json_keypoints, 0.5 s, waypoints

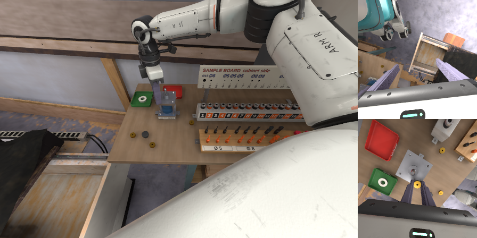R 555 -134 132, 0 0 -100, -100 9 0, 23. L 318 305 345, 0 0 -100, 0 100 0, 128. Base. Head -26 50. Camera 139 -34 490, 57 -29 -77, -45 -90 0
{"right": {"points": [554.7, -133.7, 252.2, 576.2, -135.6, 132.2, 533.3, -131.7, 132.1]}, "left": {"points": [318.0, 305.2, 464.6, 317.9, 379.1, 344.5, 318.2, 231.1, 344.6]}, "base": [0.0, 0.0, 0.000], "head": [-0.462, 0.874]}

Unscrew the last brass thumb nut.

{"right": {"points": [554.4, -133.5, 252.4, 560.0, -125.2, 132.4, 548.6, -141.6, 132.4]}, "left": {"points": [318.3, 305.2, 464.1, 318.2, 379.1, 344.1, 318.5, 231.1, 344.2]}, "base": [0.2, 0.1, 0.001]}
